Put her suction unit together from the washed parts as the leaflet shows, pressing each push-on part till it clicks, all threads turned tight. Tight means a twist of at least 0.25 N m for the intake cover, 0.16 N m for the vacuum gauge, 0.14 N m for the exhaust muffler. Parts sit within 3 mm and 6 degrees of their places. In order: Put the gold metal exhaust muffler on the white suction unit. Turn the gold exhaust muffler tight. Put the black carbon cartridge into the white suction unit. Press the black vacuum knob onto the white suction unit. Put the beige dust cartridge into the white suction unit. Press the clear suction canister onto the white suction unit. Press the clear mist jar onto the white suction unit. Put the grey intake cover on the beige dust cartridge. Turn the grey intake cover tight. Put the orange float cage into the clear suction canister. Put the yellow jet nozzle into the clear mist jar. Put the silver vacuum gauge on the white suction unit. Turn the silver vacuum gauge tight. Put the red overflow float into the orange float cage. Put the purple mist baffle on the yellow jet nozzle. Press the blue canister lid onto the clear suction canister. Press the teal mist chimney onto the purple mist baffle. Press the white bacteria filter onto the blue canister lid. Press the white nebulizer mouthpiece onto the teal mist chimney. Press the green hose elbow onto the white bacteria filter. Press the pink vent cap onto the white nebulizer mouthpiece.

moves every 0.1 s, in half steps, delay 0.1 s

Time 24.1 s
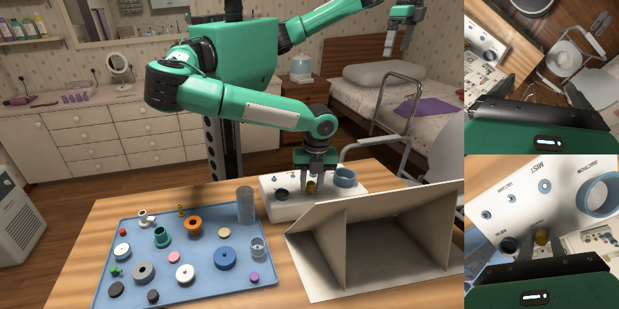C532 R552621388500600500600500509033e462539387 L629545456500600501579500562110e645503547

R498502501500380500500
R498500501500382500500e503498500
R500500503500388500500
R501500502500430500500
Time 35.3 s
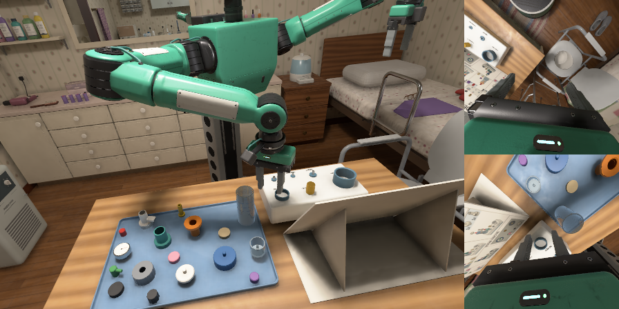C532 R513607371501600500411500547046e425531393 L629545456500600501579500562110e645503547

R380512450500502500503e414518534
R380514450e421518536
R380518450
R380520450
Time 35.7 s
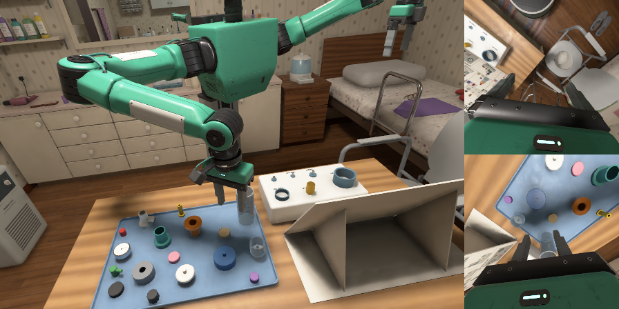C532 R488610360501600500412501547049e406535401 L628544456500600501579500562110e645503547

R381522452500502503500
R381524452
R381528452
R381530452
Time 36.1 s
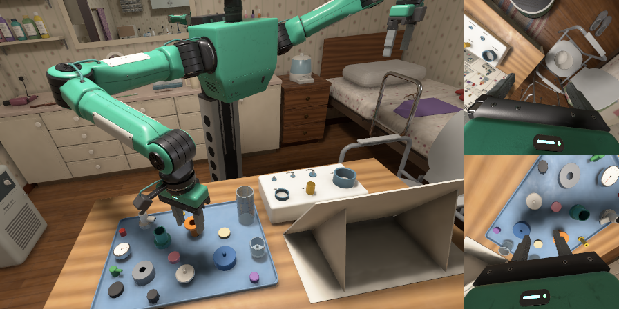C532 R462616349500600501412500548049e394540409 L628545456500600501579500562110e645503547

R384530452498502501500
R384534452
R388538454
R392544456e497502503
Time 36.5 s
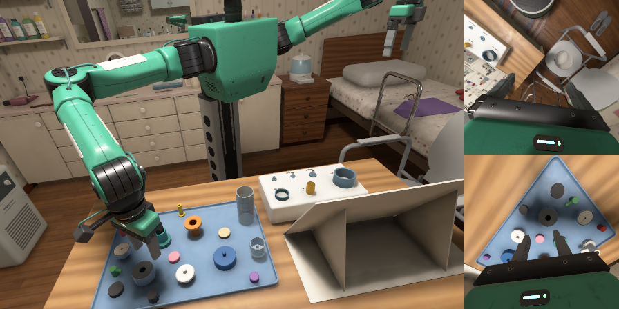C532 R438623338500600501413500549049e389543413 L628545456500600501579499562110e645503547

R406546463e506502495
R428546471e511502486
R453542484e513504484
R482530494e510502490
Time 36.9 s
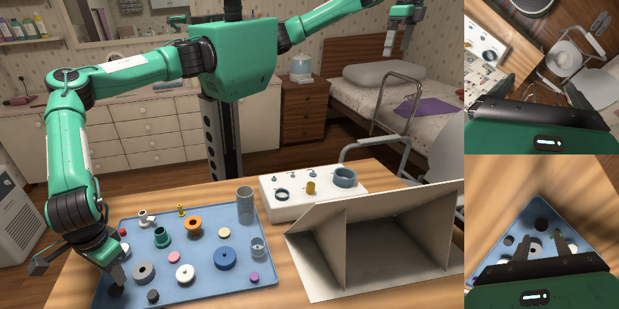C532 R421633331500600501413500549049e390544412 L628545456500600501579499562110e645503547

R497518500e509500492
hold
R500500503500502500500
hold
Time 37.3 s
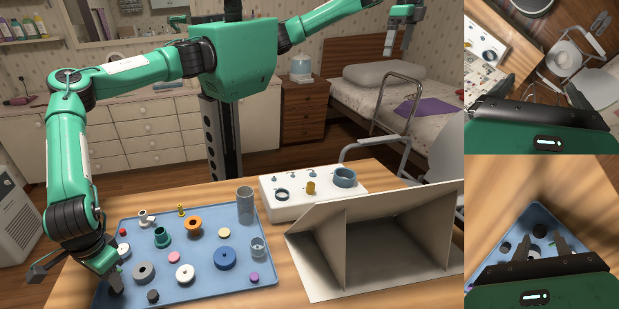C532 R421635330500600500413500549049e391544411 L628545456500600501579499562110e645503547

hold
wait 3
R503500503
R504500505
hold
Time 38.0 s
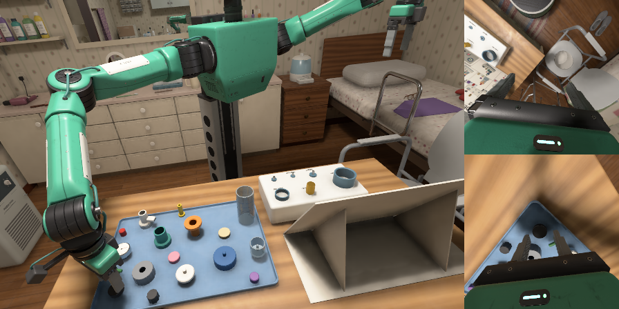C532 R421635331500600500413500549049e391544411 L628545456500600501579499562110e645503547

R500498503
hold
R500500503
R501506502
R503512500
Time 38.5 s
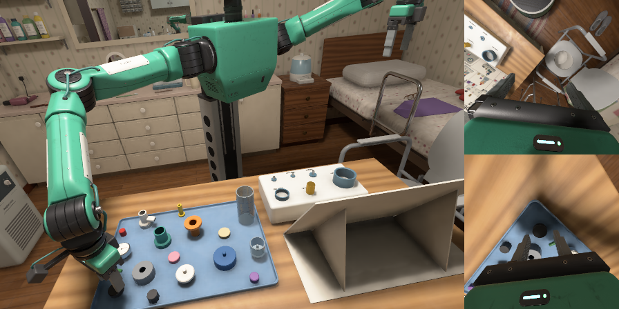C532 R421636331500600500413500549049e391544411 L628545456500600501579499562110e645503547

R504522499
R504528499
R503524500
R500516503
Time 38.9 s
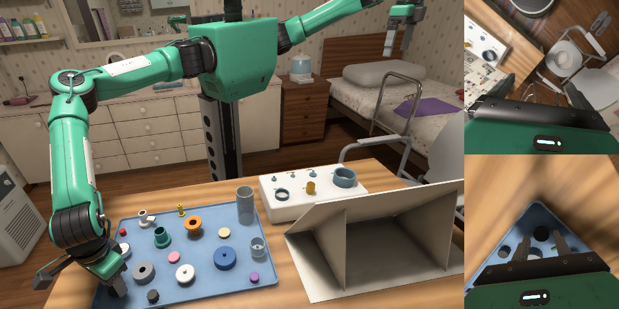C532 R422641330500600500413500549049e394545409 L628545456500600501579499562110e645503547

R500508503
hold
hold
R501498502500500500482
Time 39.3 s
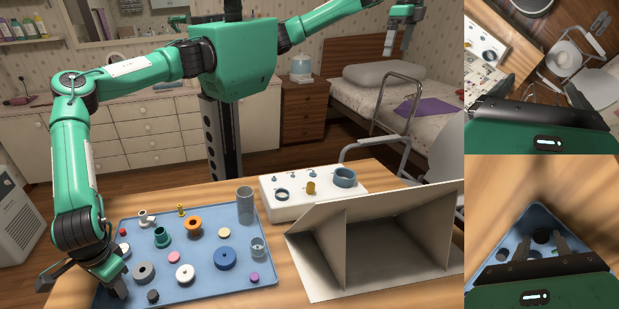C532 R422642330500600500413500550049e394545409 L628545456500600501579499562110e645503547

hold
hold
R500500503
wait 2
R500494503
R500484503
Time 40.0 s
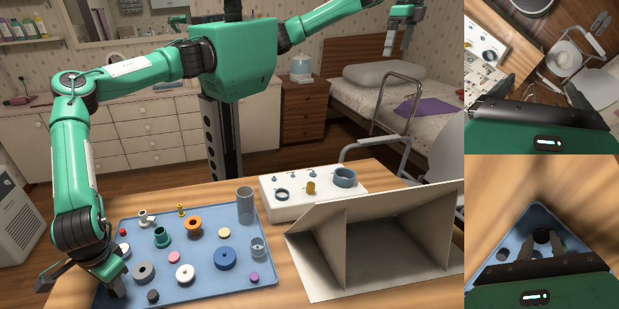C532 R422642330500600501413500549034e394545409 L628545456500600501579499562110e645503547

R503460503
R507436505
R524422514500498500500
R548418528
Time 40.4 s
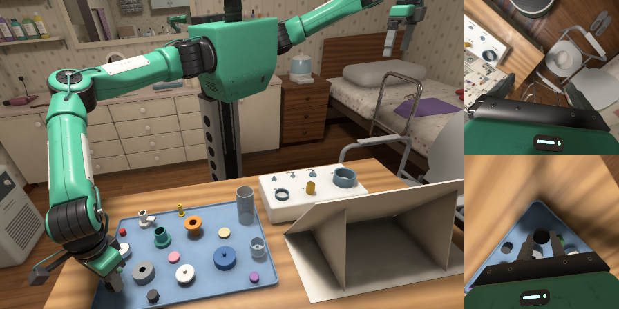C532 R423632330500600500413500549034e390543412 L628545456500600501579499562110e645503547

R577428541500498500500
R597440550500496500500
R609452556
R613462560500496500500
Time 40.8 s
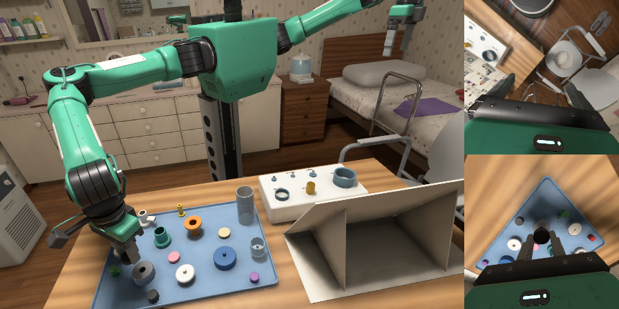C532 R440617339500600499412500547034e388542414 L628545456500600501579499562110e645503547

R616468561502496499500
R617472562502496499500e536484471
R617478562502496499500e544476465
R617480562500496500500e551476461
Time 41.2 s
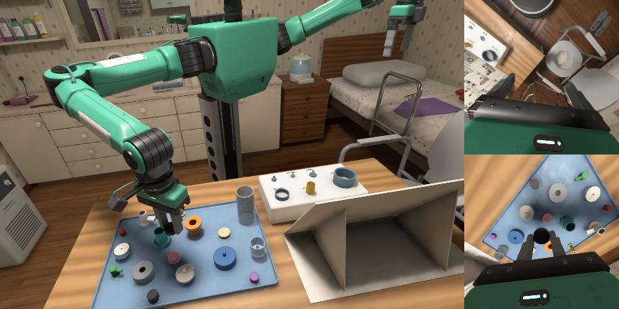C532 R465610352500600500411500545034e394539409 L628545456500600501579499562110e645503547

R617484562500494500500e560482457
R617488562e563482457
R618492564502496499500e576480454
R620494563500496497500e584480455
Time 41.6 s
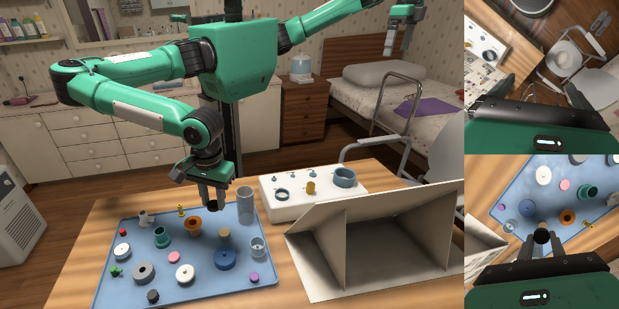C532 R490607365499600500409500542034e407535400 L628544456500600501579499562110e645503547

R617498562500496497500e591484457
R617502562500496500500e598482459
R613512560500496500500e604490463
R604518555e604494470
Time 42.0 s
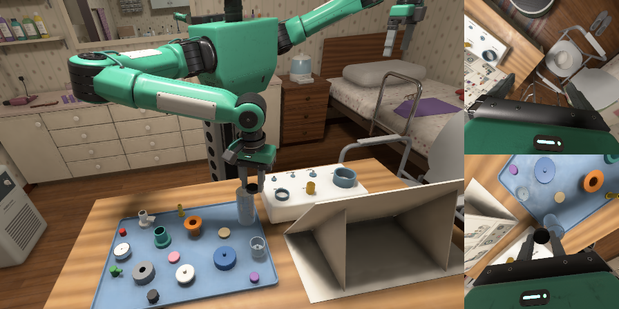C532 R515607378499600500408500539034e428532392 L628545456500600501579499562110e645503547

R582528544500498497500
R556534532500498497500
R527532517
R508524507
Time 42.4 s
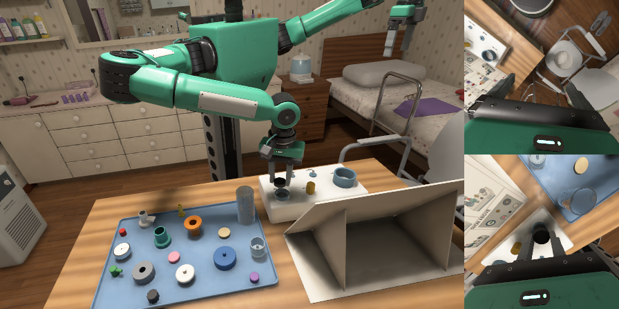C532 R531613387500600500407500538034e441533389 L629545456500600501579500562110e645503547

R498512501500500500500
R498504501
hold
hold
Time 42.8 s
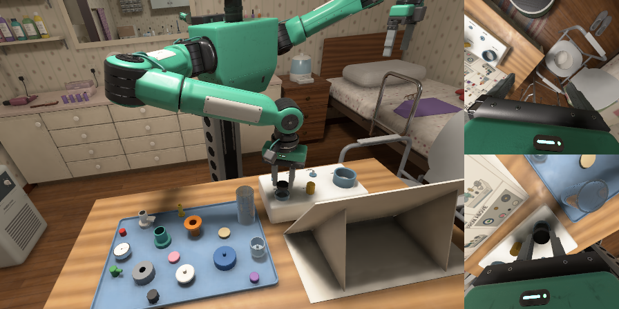C532 R531615387500600500407500538034e441534388 L629545456500600501579500562110e645503547

hold
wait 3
R497502500
hold
R497502503
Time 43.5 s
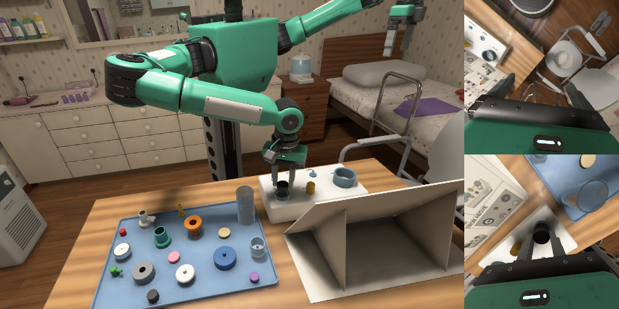C532 R531615386500600500407500538034e441534389 L629545456500600501579500562110e645503547

hold
hold
R498506501
R498514501
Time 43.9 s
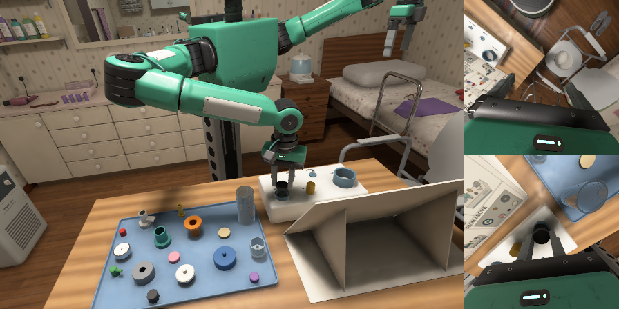C532 R531615387500600500407500538034e441534389 L629545456500600501579500562110e645503547

R500522503
R500526503
R500524503
R498518504
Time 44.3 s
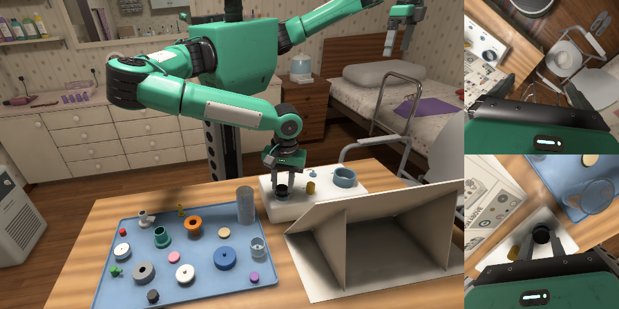C532 R531620387500600500407500538034e442537388 L629545456500600501579500562110e645503547

hold
R498502501
hold
hold
R498502501500500500512
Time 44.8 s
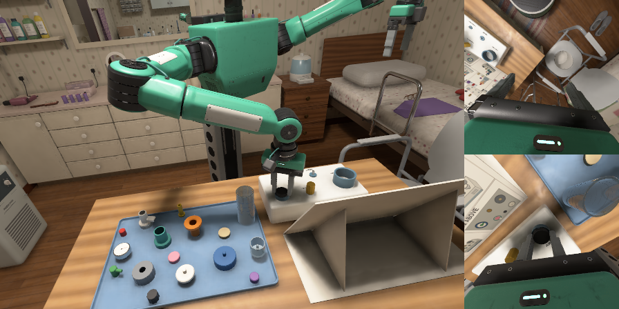C532 R530621387500600500407500538034e442537388 L629545456500600501579500562110e645503547

hold
hold
R500500503
R500498503
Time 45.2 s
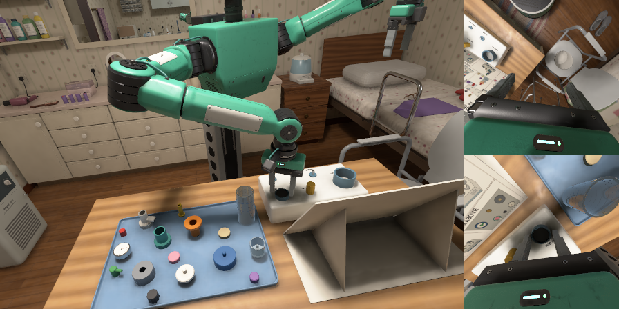C532 R530622387500600500407500538046e442537388 L629545456500600501579500562110e645503547

R500492503
R497482500500498500500
R489460493500496500500
R475440485500492500500e471468508
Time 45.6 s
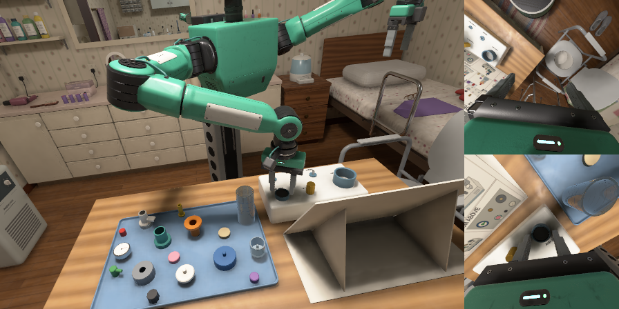C532 R530619386500600500407500537046e440535389 L629545456500600501579500562110e645503547

R450434466500490500500
R423442446500488500497
R402466433500484500500
R393488425500482500497
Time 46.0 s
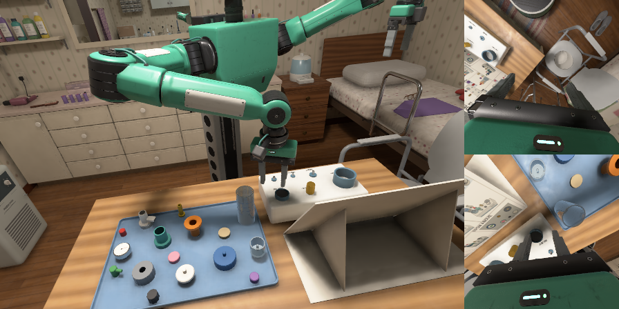C532 R518606377500600500404500529043e425532393 L629545456500600501579500562110e645503547

R390506422498482501500e427512528
R390518422498480501500e439514526
R393526425500480500500e446514526
R391532426500480500500
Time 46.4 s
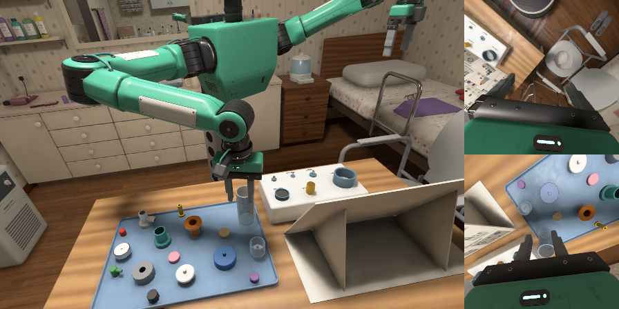C532 R495607360500600500401500515040e409536399 L628545456500600501579500562110e645503547

R394536426498480501500
R395540428498480501500
R397544429498482501500
R398548428498482501500
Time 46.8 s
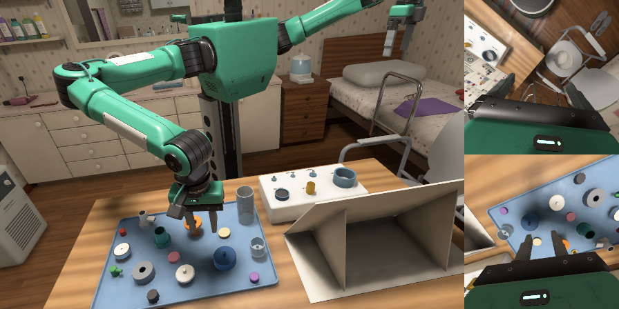C532 R472615344500600501400500500040e402540403 L628545456500600501579499562110e645503547

R403552431498484501500e504508499
R408554438498486501500
R427548448497488500500
R446544462497492500500
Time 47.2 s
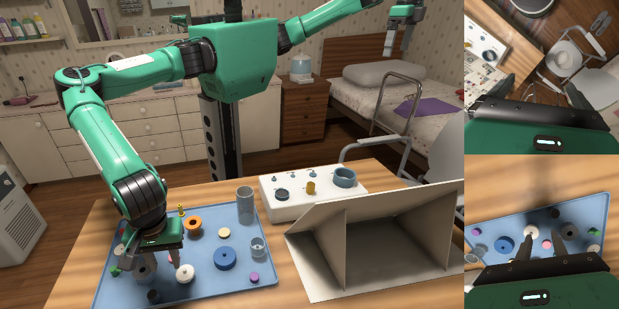C532 R452626329500600501401500489040e403543403 L628545456500600501579499562110e645503547

R470534478498496501500
R489524493
R500512503
hold
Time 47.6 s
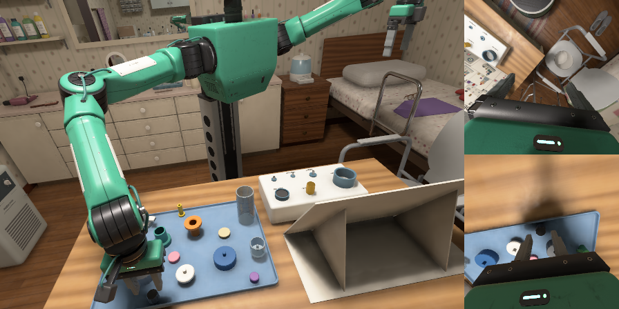C532 R446633324500600500401500486040e405544401 L628545456500600501579499562110e645503547

hold
hold
hold
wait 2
R503498503
